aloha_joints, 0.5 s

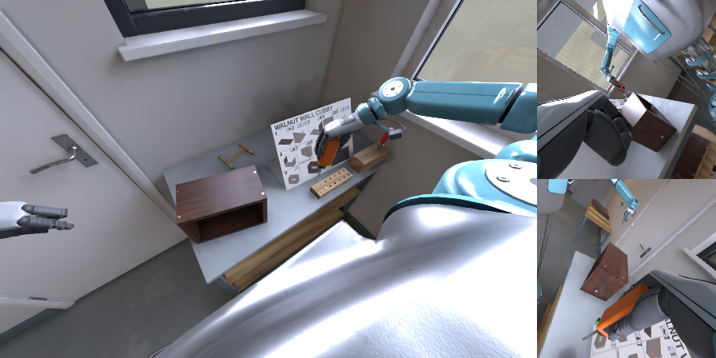R joints 78 100 -93 105 135 -50 -75, 345 -426 1061, 8 13 -99, 54 83 16, 38, tips 12 12 128, 23 65 129, 3 64 135. L joints 76 52 -76 71 137 -80 -101, 481 245 1088, 9 -36 -93, 32 89 -32, 0, tips 21 -44 81, 17 -48 124, 6 -43 74. Torso joints 418. Base. Head -34 52. Camera 98 -42 1467, 51 -34 -79, -55 -83 0
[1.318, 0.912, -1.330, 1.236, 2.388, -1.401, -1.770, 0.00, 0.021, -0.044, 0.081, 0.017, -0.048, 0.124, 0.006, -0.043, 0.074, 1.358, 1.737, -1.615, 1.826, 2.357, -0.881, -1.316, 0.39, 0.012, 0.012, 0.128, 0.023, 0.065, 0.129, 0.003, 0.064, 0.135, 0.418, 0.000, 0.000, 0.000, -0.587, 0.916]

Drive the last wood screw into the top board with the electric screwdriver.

[1.317, 0.913, -1.330, 1.235, 2.388, -1.402, -1.772, 0.00, 0.022, -0.045, 0.081, 0.017, -0.047, 0.125, 0.007, -0.044, 0.074, 1.301, 1.681, -1.772, 1.548, 2.582, -0.897, -1.688, 0.24, 0.012, 0.028, 0.128, 0.022, 0.056, 0.127, 0.004, 0.051, 0.131, 0.418, 0.000, 0.000, 0.000, -0.587, 0.916]
